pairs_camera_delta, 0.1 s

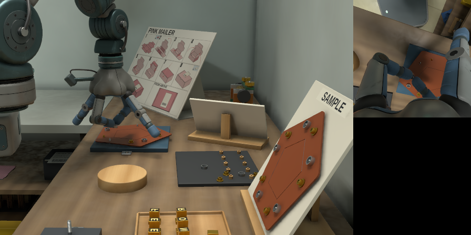R -155 34 1088, 1 97 25, 49 -22 84, 6, tips 0 -12 127, 120 0 142, 0 13 127, -120 0 142. Base. Camera 358, 0 -97 -26

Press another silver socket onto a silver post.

position x=-15 y=+11 z=+20 rotation rx=+0.2 ry=+5.2 rz=+1.8 grip=-1 thumb thumb_x=+0 thumb_y=+1 thumb_z=+0 index index_x=+0 index_y=+0 index_z=+0 middle middle_x=+0 middle_y=-1 middle_z=+0 ring ring_x=+0 ring_y=+0 ring_z=+0 | base forward=+0 left=+0 turn_left=+0.0
